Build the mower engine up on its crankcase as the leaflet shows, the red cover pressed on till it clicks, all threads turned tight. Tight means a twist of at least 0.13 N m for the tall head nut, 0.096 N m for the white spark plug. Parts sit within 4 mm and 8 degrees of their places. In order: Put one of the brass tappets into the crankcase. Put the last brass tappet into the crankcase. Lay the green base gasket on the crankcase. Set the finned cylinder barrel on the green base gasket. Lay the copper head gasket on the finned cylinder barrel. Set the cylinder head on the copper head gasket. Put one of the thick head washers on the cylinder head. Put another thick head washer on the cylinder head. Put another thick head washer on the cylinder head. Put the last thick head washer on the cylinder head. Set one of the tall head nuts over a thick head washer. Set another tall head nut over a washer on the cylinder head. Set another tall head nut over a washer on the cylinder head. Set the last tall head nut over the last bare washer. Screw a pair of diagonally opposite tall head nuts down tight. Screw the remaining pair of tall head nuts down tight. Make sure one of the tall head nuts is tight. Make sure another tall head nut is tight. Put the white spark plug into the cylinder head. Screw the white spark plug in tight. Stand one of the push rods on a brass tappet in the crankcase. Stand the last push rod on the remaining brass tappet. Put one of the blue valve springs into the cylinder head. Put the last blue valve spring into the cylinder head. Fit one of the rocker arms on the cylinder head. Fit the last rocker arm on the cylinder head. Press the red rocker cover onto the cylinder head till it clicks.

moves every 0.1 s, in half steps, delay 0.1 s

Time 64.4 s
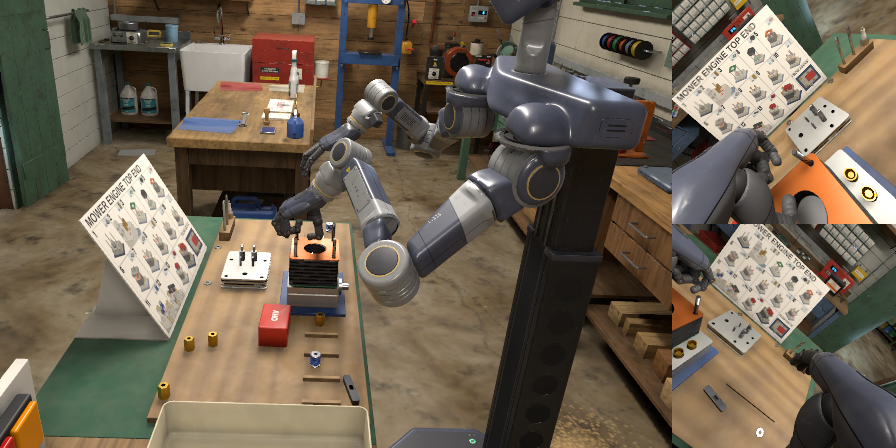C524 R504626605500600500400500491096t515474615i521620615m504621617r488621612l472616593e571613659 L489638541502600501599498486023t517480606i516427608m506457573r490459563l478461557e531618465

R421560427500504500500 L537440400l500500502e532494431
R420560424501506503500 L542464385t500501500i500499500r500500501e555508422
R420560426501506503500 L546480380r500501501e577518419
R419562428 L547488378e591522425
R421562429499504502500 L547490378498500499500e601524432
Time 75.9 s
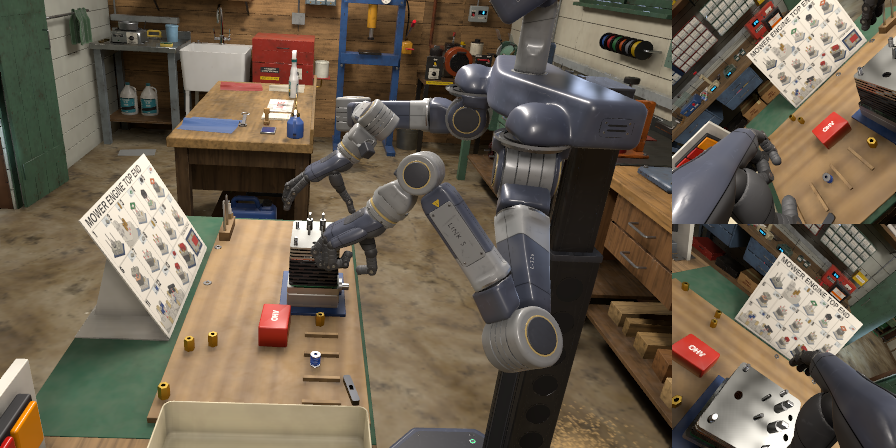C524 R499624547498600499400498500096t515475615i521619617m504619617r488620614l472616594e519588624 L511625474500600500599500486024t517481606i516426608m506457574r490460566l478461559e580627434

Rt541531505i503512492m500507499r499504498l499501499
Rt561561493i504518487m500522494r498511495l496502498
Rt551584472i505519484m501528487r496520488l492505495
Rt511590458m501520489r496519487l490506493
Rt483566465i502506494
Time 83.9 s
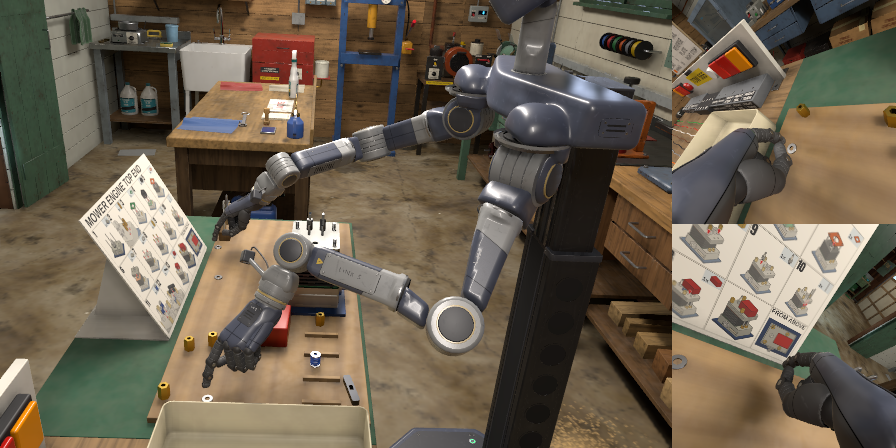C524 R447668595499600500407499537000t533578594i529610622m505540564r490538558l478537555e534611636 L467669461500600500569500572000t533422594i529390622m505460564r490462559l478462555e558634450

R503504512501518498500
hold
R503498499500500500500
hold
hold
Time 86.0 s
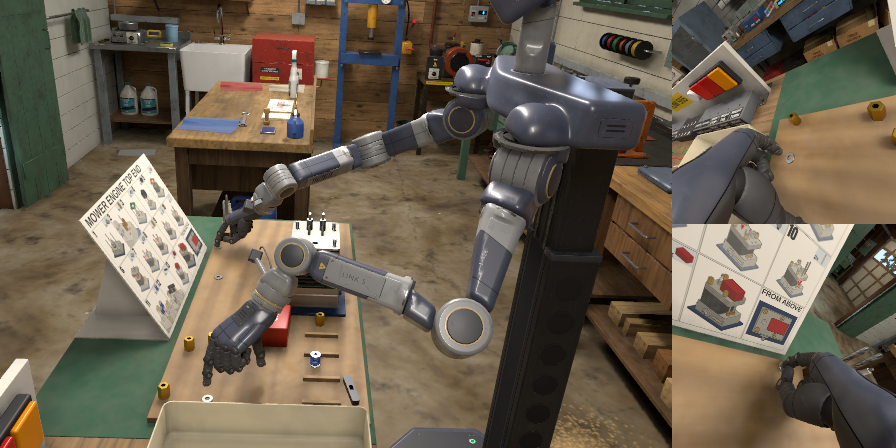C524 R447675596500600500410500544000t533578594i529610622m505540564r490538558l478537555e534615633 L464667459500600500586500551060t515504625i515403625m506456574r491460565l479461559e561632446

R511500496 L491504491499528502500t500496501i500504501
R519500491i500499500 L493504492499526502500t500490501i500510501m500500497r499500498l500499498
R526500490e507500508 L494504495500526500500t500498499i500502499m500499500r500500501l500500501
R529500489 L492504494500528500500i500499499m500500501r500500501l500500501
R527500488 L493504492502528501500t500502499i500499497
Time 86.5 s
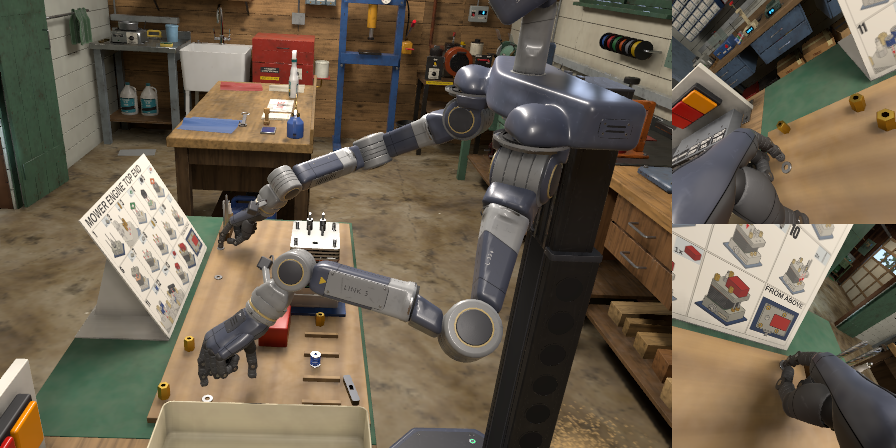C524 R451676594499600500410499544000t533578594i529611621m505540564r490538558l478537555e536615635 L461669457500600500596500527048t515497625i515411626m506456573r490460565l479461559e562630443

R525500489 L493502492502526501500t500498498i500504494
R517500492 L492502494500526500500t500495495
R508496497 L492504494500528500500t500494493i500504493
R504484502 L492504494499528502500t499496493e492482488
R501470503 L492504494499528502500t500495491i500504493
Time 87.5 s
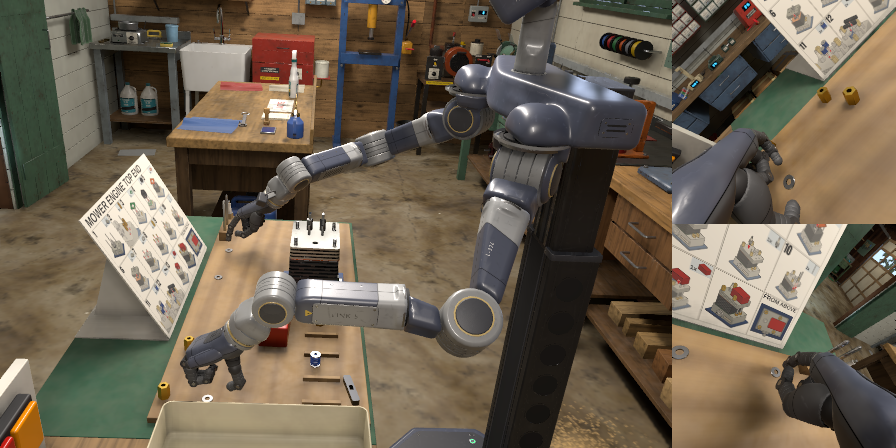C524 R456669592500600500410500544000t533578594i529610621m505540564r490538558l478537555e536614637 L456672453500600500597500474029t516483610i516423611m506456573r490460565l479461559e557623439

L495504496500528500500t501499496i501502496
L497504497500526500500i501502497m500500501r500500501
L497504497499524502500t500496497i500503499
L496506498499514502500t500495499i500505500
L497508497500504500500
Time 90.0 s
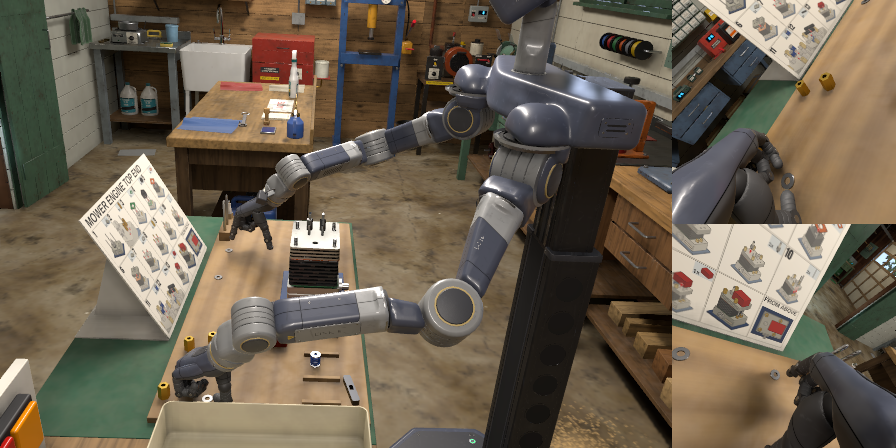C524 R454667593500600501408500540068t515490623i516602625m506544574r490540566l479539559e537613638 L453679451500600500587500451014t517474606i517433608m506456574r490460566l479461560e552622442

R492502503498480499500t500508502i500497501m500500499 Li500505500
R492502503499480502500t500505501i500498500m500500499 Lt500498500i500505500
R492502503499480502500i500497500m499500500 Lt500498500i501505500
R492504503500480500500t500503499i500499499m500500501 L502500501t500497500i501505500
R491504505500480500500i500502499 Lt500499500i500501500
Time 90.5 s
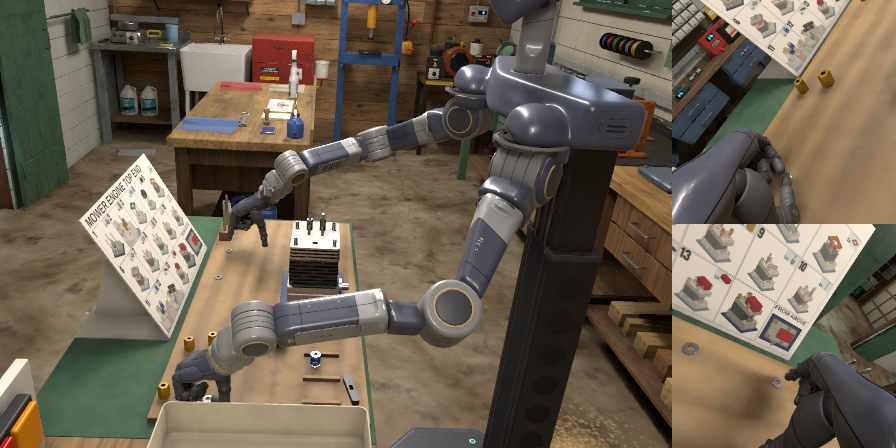C524 R452668593500600500402500522057t515497625i515594627m506544574r490540566l479539559e538612640 L453679451500600500587500451007t518470606i518440608m506456574r490460566l479461560e552622442

R489504504500480500500t500504499i500499498 Lt500498499i500502499m500500499r500500499l500500499
R489504504500480500500t500503501i500504499 Lt501495497i501504497m500500497r500500497l500500497
R490504502499480502500t500508501i500498500m500500497r500500498l500500498e498490504 L505498504t501494497i501506497l501500497e497494497
R492504503499480502500t500503499i500499499m500500499r499500500l501500500 L512478517m500500497r500500497
R491504505500480500500t500502496i500495498r500500501l500500501 L524454533m500500497r500500497l501499498
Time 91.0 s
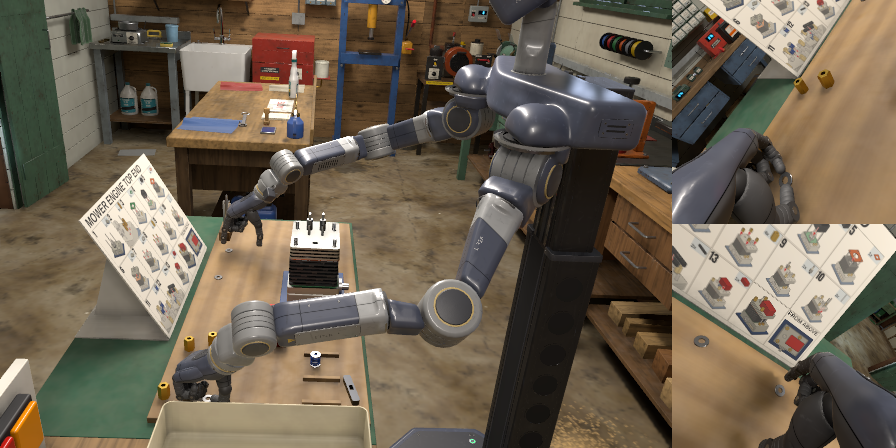C524 R448669594500600500400500502049t515505625i515594627m506544573r490540565l478539558e538610642 L454679452500600500587500451006t518469607i518440608m506456571r490460563l479461557e553621441

R491504505500480500500t500502494i500494493m500500502r500500501l500500501 L544444562t500495497i501507496m500500497l501499498
R492502503499480502500t500505497i500499500m500500501 L560442585m500500497r500500497l500500498
R492502503499480502500t499501498i499501500 L567440594m500500497l500500498e536510488
R491504505500480500500t500504492i500495492 L566440596m500500497r500499497l500500498
R489506504500480500500t500504491i500495492 L565442598
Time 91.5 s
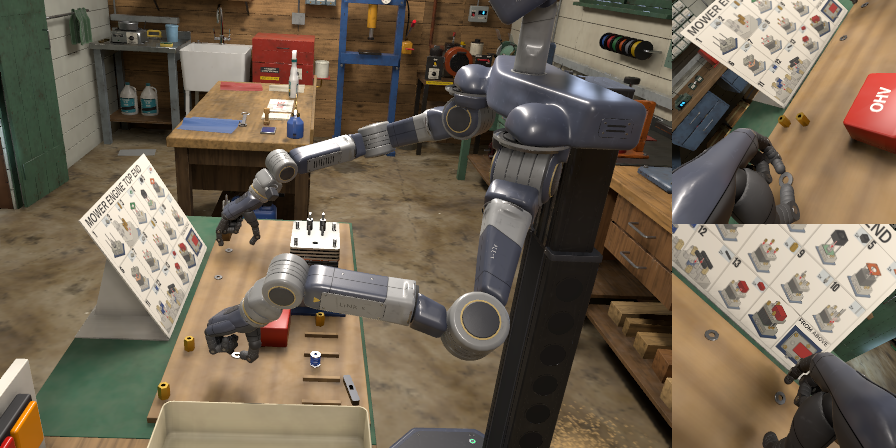C524 R445671595500600500402500481040t515510618i515586622m506544574r490540566l478539559e537609642 L469662475499600500587501451006t518469607i518440608m506456566r490460559l479460553e564625437

R490506502500480500500t500504491i500497492 L565442598m500500497r500499498l500499498
R492504503500480500500t500504494i500496493 L566440596
R492502503499480502500t501505496i501495493 L568440597e479492503
R492504503499480502500i501496495 L568442597m500499499r499499499l500499499
R492506503500480500500t501504499i501496497 L566442596
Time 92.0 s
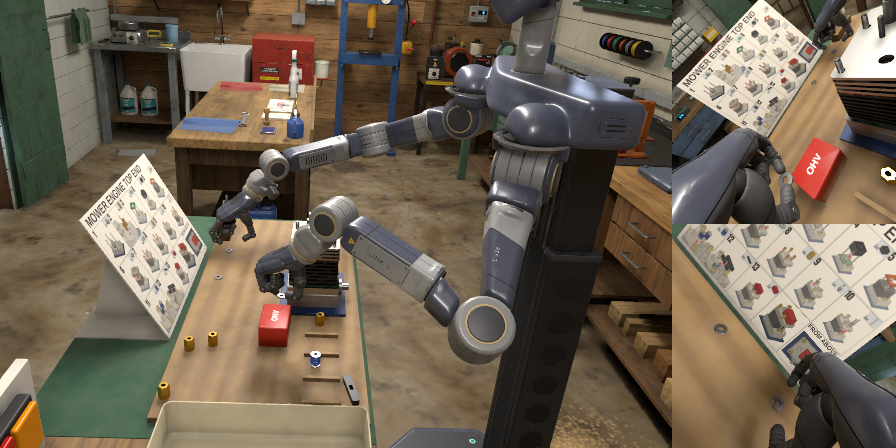C524 R442672596499600500407499464029t516517607i516579609m506544574r490540566l478539559e536609640 L486647499499600500587501451006t518469607i518440608m506456563r490459557l478459551e562626438

R493504501500480500500t500503500i500496499 L564442595
R495504502500482500500t500504500i500495500 L564444595r500498499e426474528
R495506502500486500500i500495500 L562450590e421470534
R495506502500492500500t501502500i501495500 L556460579e427474544
R497506501t500502500 L541478558
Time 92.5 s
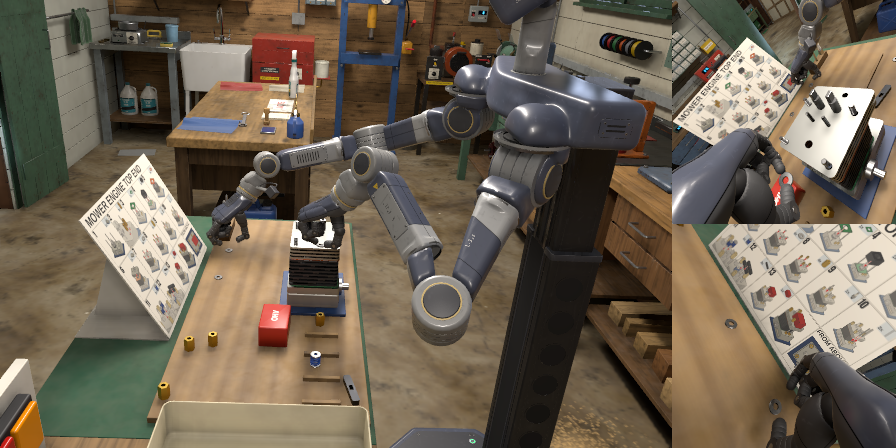C524 R439674597500600500414500449020t517522607i517571608m506544574r490540566l478539559e534610636 L505631526499600500587500451006t518469607i518440608m506455562r490457556l478458551e544620447

R503504499 L525494536
R503502499t500499499i500498499 L513502515
Rt500502499i500496499m500500498r500500498l501500498
Rt500500499i500499500m500500499r500500499l501500500 L503500499
Rt501501500i500502500m500500501r500500501l500500501
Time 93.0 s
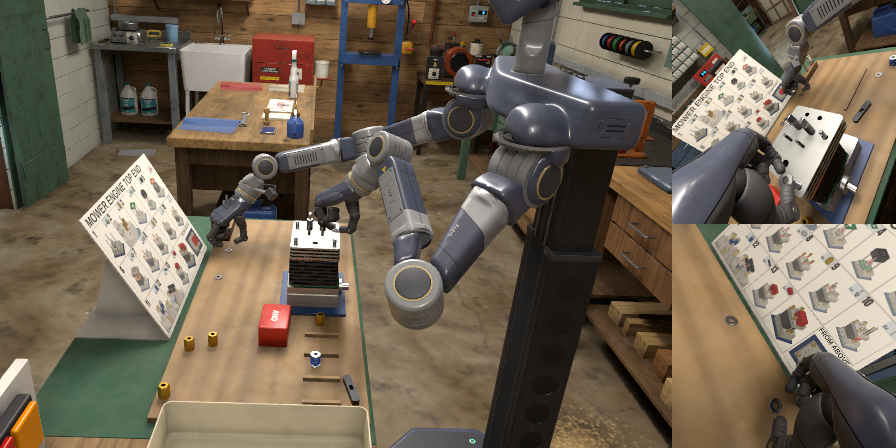C524 R439675597500600500414500449016t516524606i517567607m506544573r490540565l479539558e534611636 L508631531500600500587500451006t518469607i518440608m506455562r490457555l478458551e540619451

Rr500500501
Rm500500501 L501504498506500501500
L502508496513500500500
L502510496515500500500
L502510496515500500500
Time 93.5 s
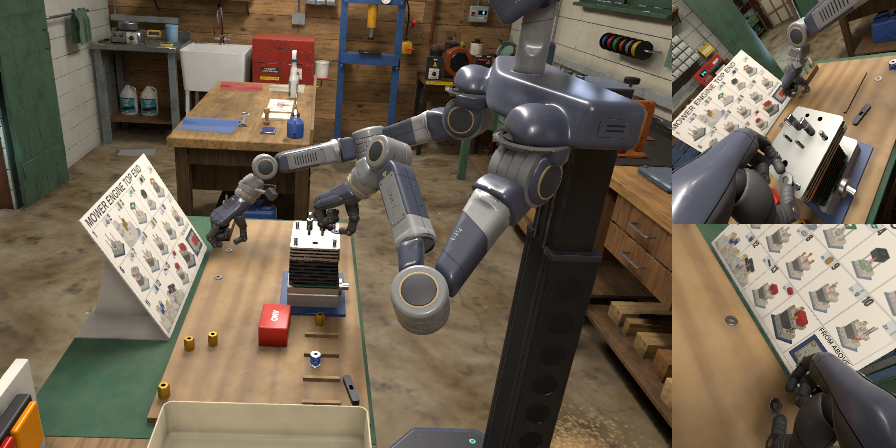C524 R439675597500600500414500449017t518524606i517570607m506543574r490540566l478539560e534611636 L508632531500600507587503451006t518469607i518440608m506455562r490457555l478458551e546624449

L502510496515500500500
L503510499511500501500
L502510501
L502510501502500501500
L503510499t499495496
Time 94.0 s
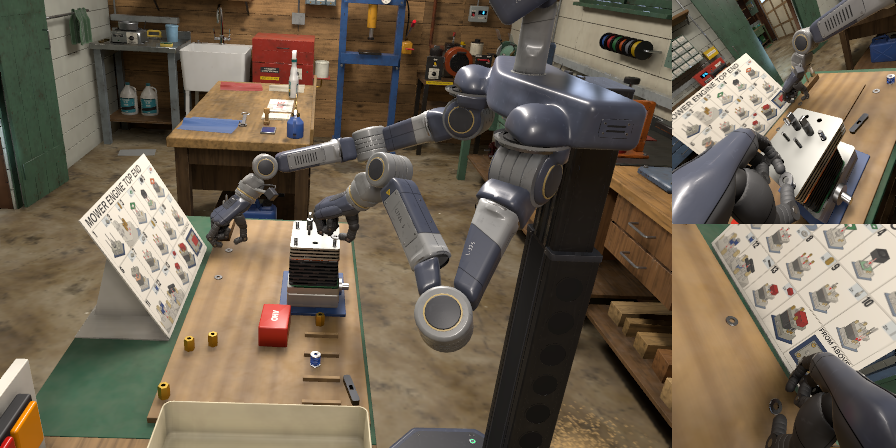C524 R439675597500600500414500449017t518524606i517570607m506543574r490540566l478539560e534611636 L508635531500599516587508452006t518469607i518440608m506455562r490457555l478458551e554629448

L503510499
L503510499
L503510499
hold
hold
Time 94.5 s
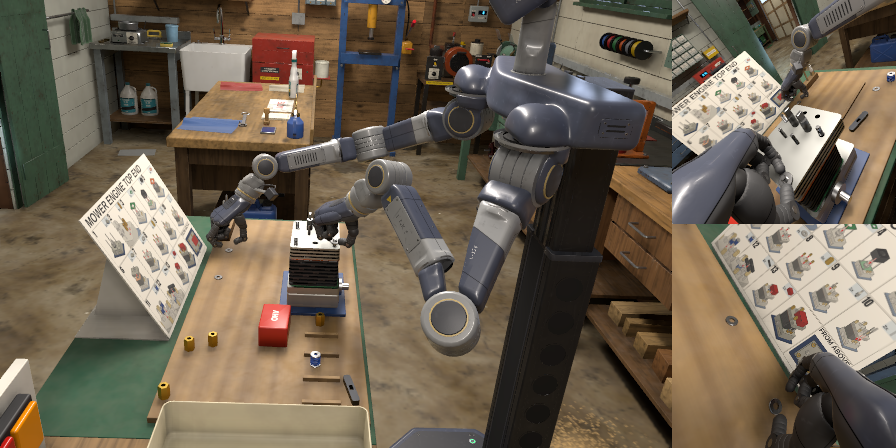C524 R439675597500600500414500449017t518524606i517570607m506543574r490540566l478539560e534611636 L508638531500599516587508452006t518468607i518439608m506455562r490457556l478458551e556631448

R503500499 Lt499495498i501507497
R503512499 Lt500498499i501503499
R503526497t500504500i500496500 L501498498t501500500i500499500
R503520497t500505500 Lt501502500i500498500
R503506499i500496500 L499494497t500503500i499497500
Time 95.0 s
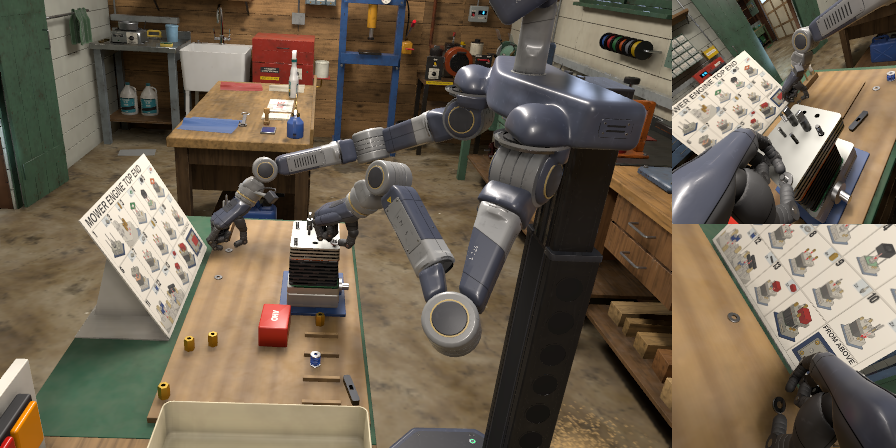C524 R439679596500600500414500449013t518527606i517567607m506543574r490540566l478539560e534613634 L508638531500599516587508452007t519469607i518439608m506455562r490457556l478458551e556631448

R503500499i501496500 L485480489499504497500t499506500i499493500m500501503r500502502l500501502
Rt500501500i500496501 L464466477494508495500t499504500m500501506r500501504l500501503e457454483
Rt500502500i500496501 L435464459490514493500m500500506r500502507l501503504e454440477
Rt500503500i500496500 L411476444490520493500m500500506l501501505e463444479
Rt500503500i501495500 L406514437492522498500m500500506r500500504
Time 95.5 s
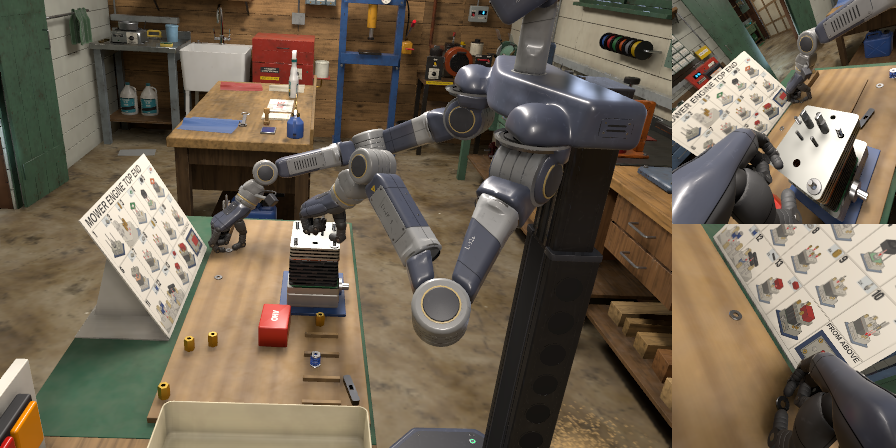C524 R439679596500600500414500449007t517531606i518562608m506543574r490540566l478539560e534613634 L497632524505599510583501445015t518474607i517432608m506456569r490459561l478461555e547619444

Rt500499500i500499500 L410548437495522502500r500500502l500500503
Rt500502498i500497498m500500498r500500499l501500499 L414566439496520505500r500500502
R507498499t501503498m500500497r500500497l501500497 L413570440497520507500l500500502
R512478492500496500500t501504499i501496499m500500497e501488512 L413570440495520506500r500500502
R521454483500494500500t501504498m500500497r500500497l500500497e503478523 L413570440495520506500r500501501
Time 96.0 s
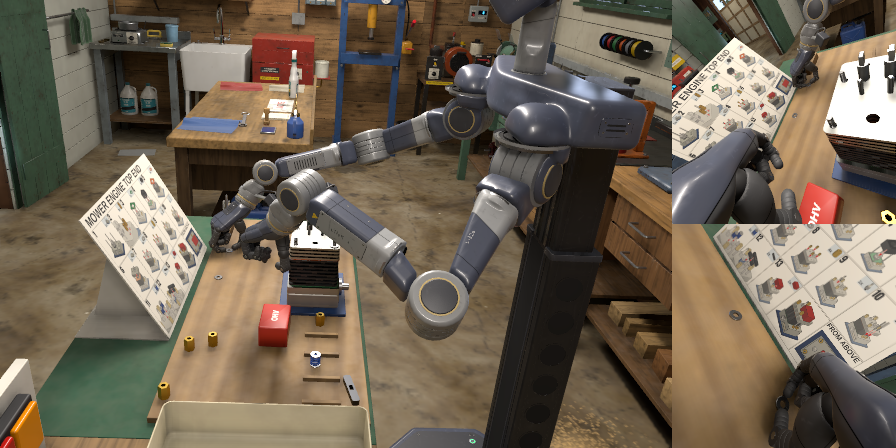C524 R440679596500600500414500449006t518531606i518561607m506543572r490540564l479539558e534612636 L471646507505600504570500429015t518474607i517432608m506456574r490459565l478461559e546619445

R539436467500488500500t500505498i501495498m500500497r500500497e510476531 L415568441495520506500
R558430450500482500500t500506497i501494497m500500497r500500497l500500498e514478533 L421564446495518506500
R566426442500480500500i501493497m500500497r500500497l501501498e512478527 L442554458498514505500
R568426439498480499500t500507497i501492497m500500497r500500497l501501498e508478521 L464542473498510504500
R568424439498478499500i501492496m500500497l500501498e501472516 L482524487
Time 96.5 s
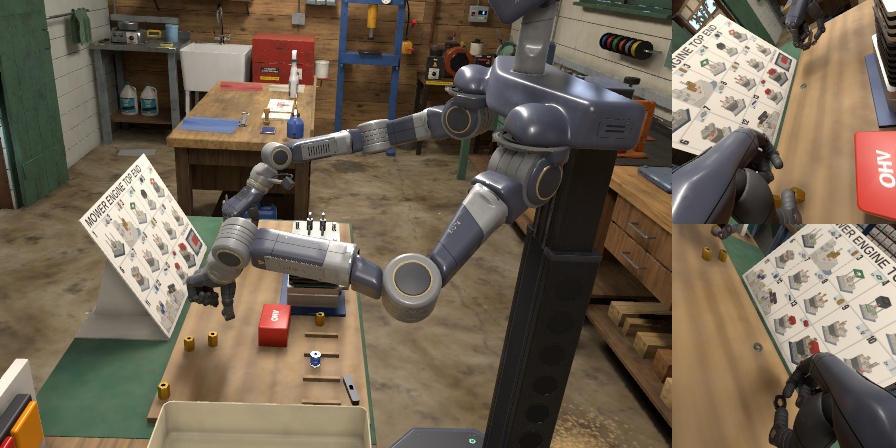C524 R454659582499600500424499435005t518532607i518560608m506544567r490540559l479540554e538605645 L449664493501600501557500418015t518474607i517432608m506456574r490460566l478461559e536615452

R569424439501478498500m500500497r500501498l500501498e495470511
R568424439501478498500e491472505
R568424439498478499500m500501498l500501499e488468501
R568426437498480499500r499501499l500501499 L504498500499500502500
R568432437500480500500
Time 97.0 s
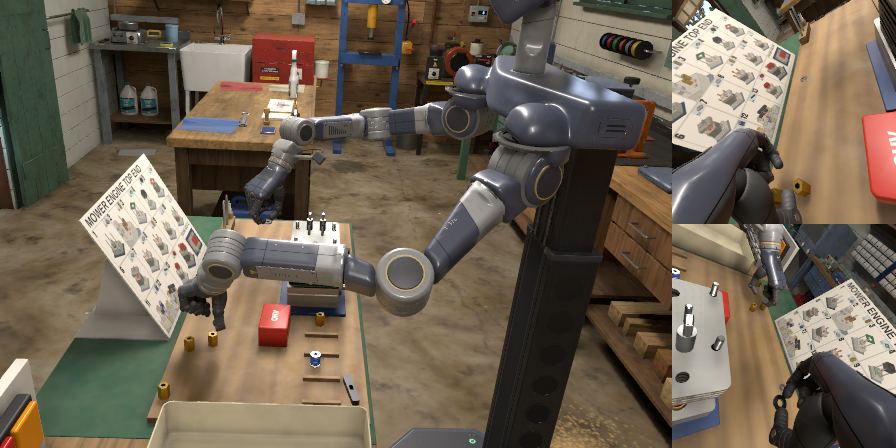C524 R471640567499600500437499422005t518532607i518560608m506544563r490541557l479541552e537596647 L448665492501600500557500418015t518474607i517432608m506456574r490460566l478461559e536615453

R566448442501480498500
R559464448501480498500r500501499
R543484463498486499500t500506497e486490487
R526498477498492499500t500504498i501495498r500501499
R513502491t500503498i501496498m500500501r500500501l500499501 L502498501
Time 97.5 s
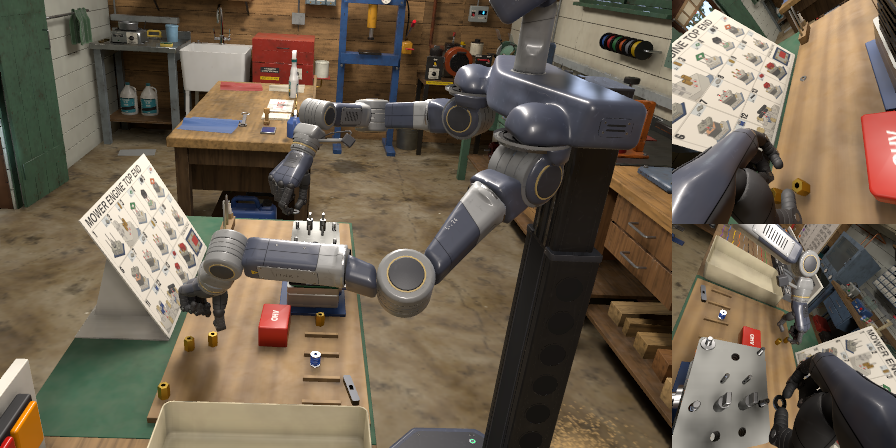C524 R485630553500600500450500413005t518532607i518560608m506545563r490542556l478542551e533593645 L448665492500600500557500418015t518474607i517432608m506456574r490460566l478461559e536615453

R505502498500498500500m500500502
R502500501r500500502
Rm500500502l501500501
hold
R502504501497500501500
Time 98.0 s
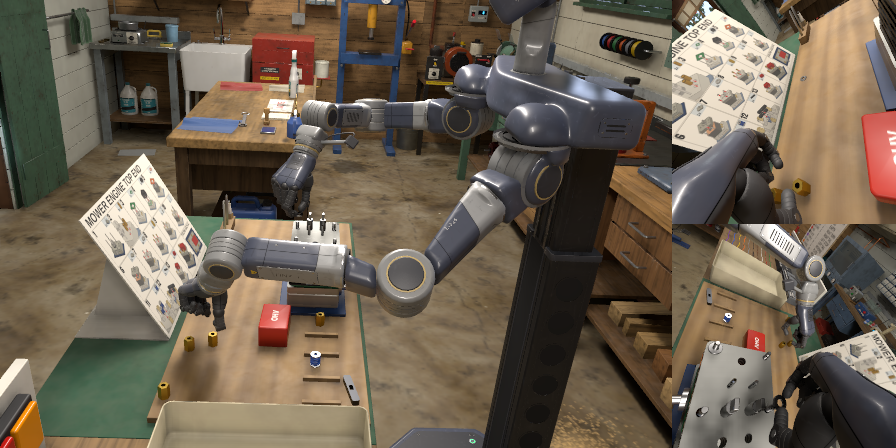C524 R486631552500600500451500413005t518532607i518560609m506545566r490542558l479541553e533593644 L448665492500600500557500418015t518474607i517432608m506456574r490460566l478461559e536615453

R502508501497500503500
R501510503497500503500
R501510503497500503500
R502510501497500503500
R503510499
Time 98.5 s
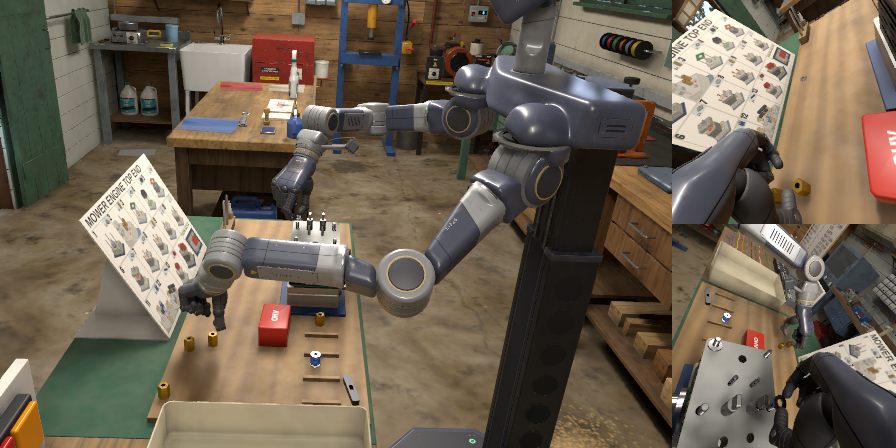C524 R486634553498600497451496413005t518532607i518560609m506545566r490542558l479541553e535596645 L448665492500600500557500418015t518474607i517432608m506456574r490460566l478461559e536615453

R500510500499500502500
R500510500499500502500
R502510501
R504510502
R504510502
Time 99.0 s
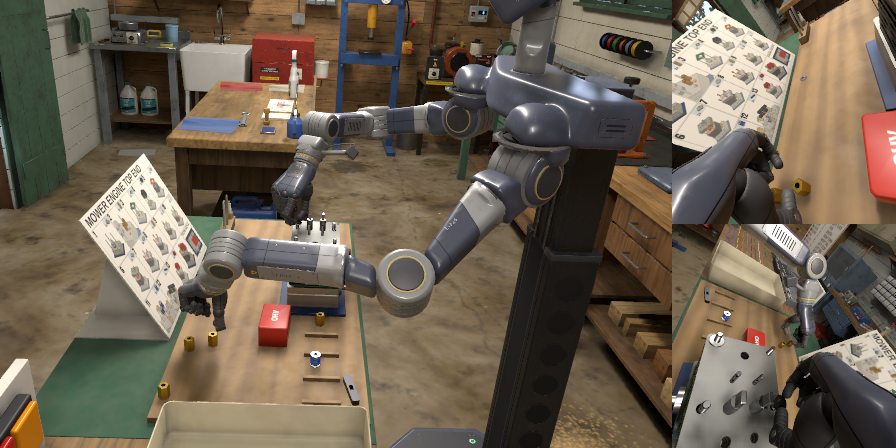C524 R486637553497600496451495413005t518532607i518560609m506545566r490542558l479541553e536598646 L448665492500600500557500418015t518474607i517432608m506456574r490460566l478461559e536615453

R503508499
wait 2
R502498501
hold
Rt500501499i500498499
Rt499500500i500499500
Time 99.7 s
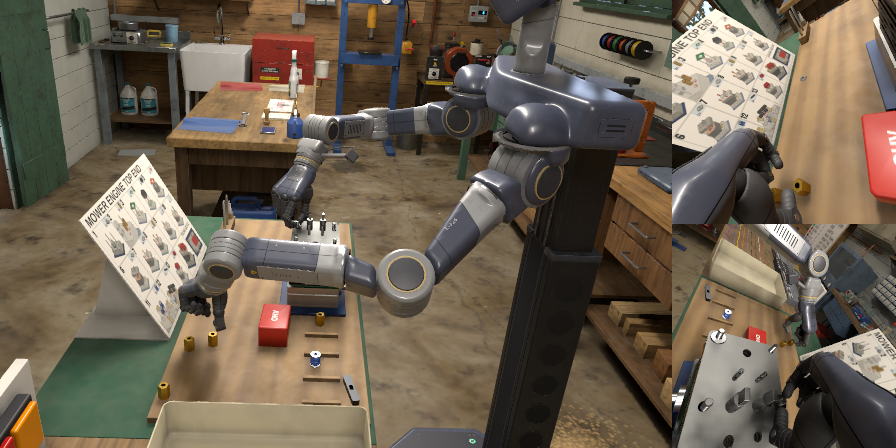C524 R486638553497600496451495413005t518532607i518560609m506545566r490542558l479541553e536599645 L448665492500600500557500418015t518474607i517432608m506456574r490460566l478461559e536615453

R502496501t500498500i500502500
Rt500497500i500503500
Rt500494500i499508500m500500502r500499502l500499501
Ri499507499m500499505r500498503l500499504
Ri499504499m500500505r500498504l500499504
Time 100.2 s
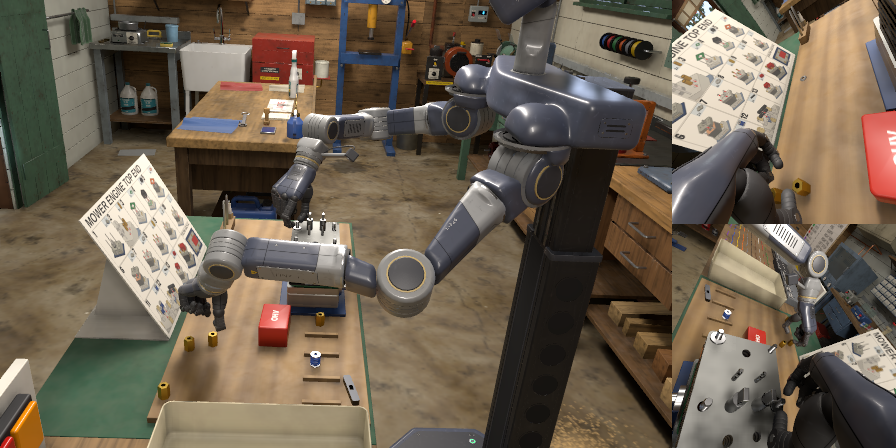C524 R486638553497600496451495413014t517526607i517567608m506544568r490541560l478540554e536599646 L448665492500600500557500418015t518474607i517432608m506456574r490460566l478461559e536615453

Rm500499505r500498503l500499504
Rr500499503l501499503
Rm500500502l500500502 Lt500501501i500499502
Rm500500501r500500502l500500501 Lt500506508i498492510
Rm500500501 Lt500519516i498478516
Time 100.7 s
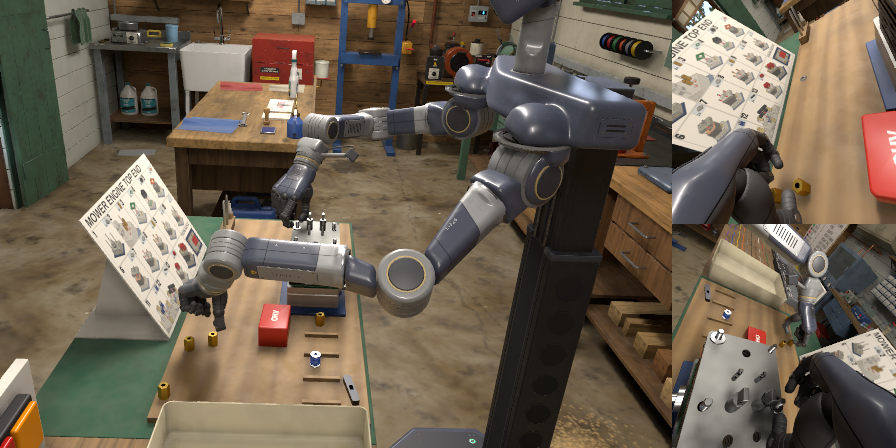C524 R486638553497600496451495413015t517525607i517568608m506543573r490539565l478539559e536599645 L448665492500600500557500418019t518476610i516428613m506456574r490460566l478461559e536615453

Rr500501501 Lt499530515i498471512
Rr500501501 Lt498529507i500478505
Li501488499
Lt499508498i501494499
Lt499503499
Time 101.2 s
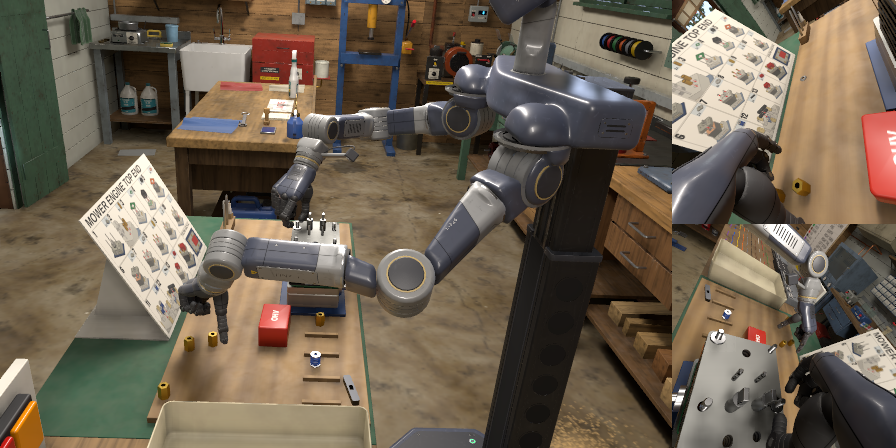C524 R486638553497600496451495413015t517525607i517568608m506543574r490540566l478539559e536599645 L448665492500600500557500418070t516511623i515396624m506456574r490460566l478461559e536615453

hold
hold
R481488502501510498500 Lt500487502i500513502
R455480506503522497500e476474485 L502496501t500483502i500512502
R427496511506534496500e470476475 Li500514501
R408522513506544496500e466488463 Lt500491500i500511500
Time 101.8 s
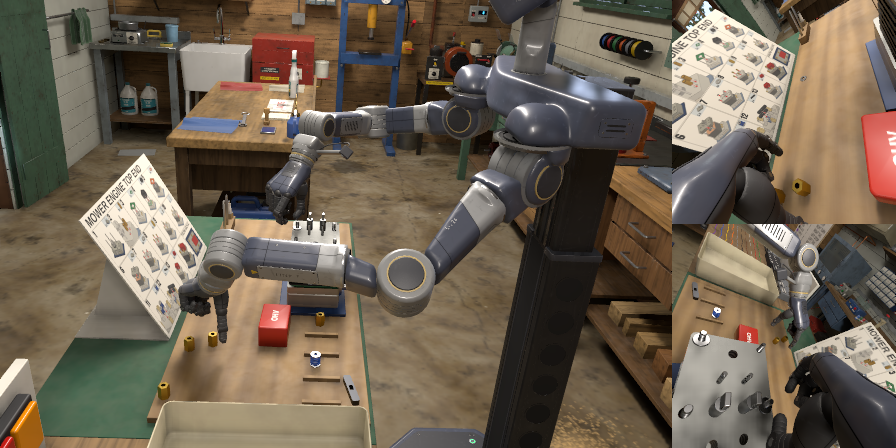C524 R479635554498600498442497419015t517525607i517568608m506543574r490540566l478539559e532595642 L448665492500600500557500418052t515499625i515406626m506456574r490460566l478461559e536615453

R408558513503546497500e473512459 Lt500491500i500511500
R415584512500544500500t500499500i500501500e481528460 Lt500490500i500511500
R420596512499542502500e483538455 Lt500491500i500511500
R422598513499540502500e482538448 Lt500491500i500511500
R426596512499538502500 Lt500492500i500506500
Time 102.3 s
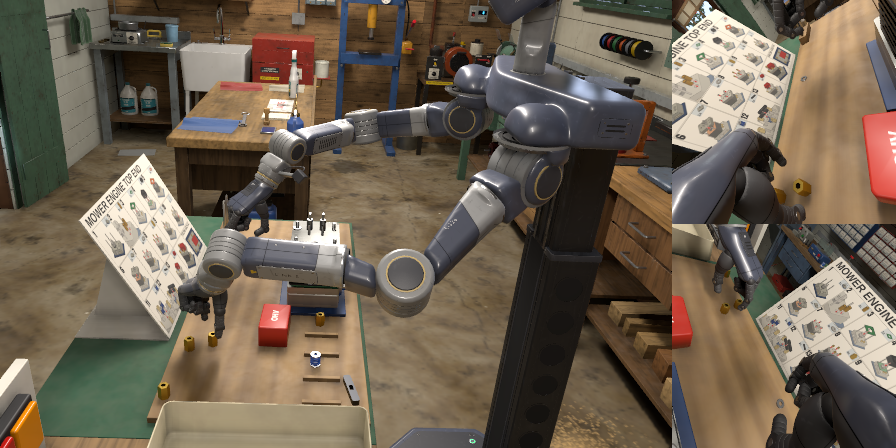C524 R454655557501600500414501450017t517525607i517569608m506543574r490540566l478539559e526602630 L448665492500600500557500418029t515485625i515425626m506456574r490460566l478461559e536615453

R431588510501536503500 Lt500500499i500504499
R450572508501526503500 Lt500495498i500508498m500500499r500500499l501500499
R471552506499516502500 Lt500498500i500502500m500500501r500499500l501500500
R488528503499508502500 Lt500494499i500504499m500500499r500500499
R499508502 Lt501490499i501507499m500500497r500500497l500500497
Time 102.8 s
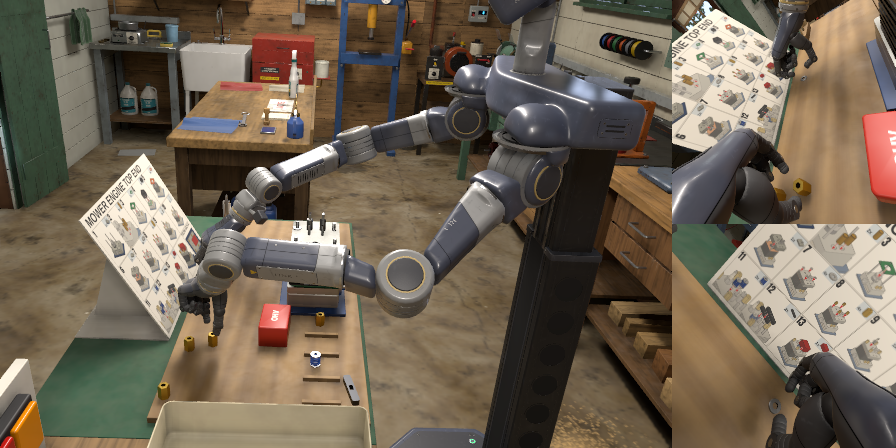C524 R439675560501600500404501472017t517525607i517569608m506543574r490540566l478539559e523608619 L448665492500600500557500418018t515478624i516433625m506456574r490460566l479461559e536615453

Lt499500500i499497500m500500501r500500501l500500501
Lt499503501i499494501m500500502
R503502499 Lr500500502l500500502
R503516499
R503528499t500505500i500496500
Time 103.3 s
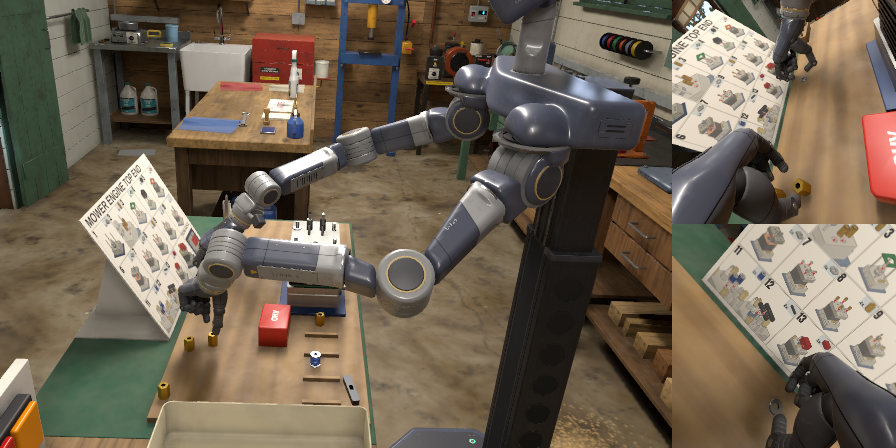C524 R439676560500600500404500472017t517525607i517569608m506543574r490540566l478539559e523609618 L448665492500600500557500418018t515476624i515430625m506456574r490460566l479461560e536615453

R504522500502502501500i501495500e499504488
R502508501i501495500e497496492
R504502502500500500500i500495500
Rt500502500i500495501
Rt500502500i500495501
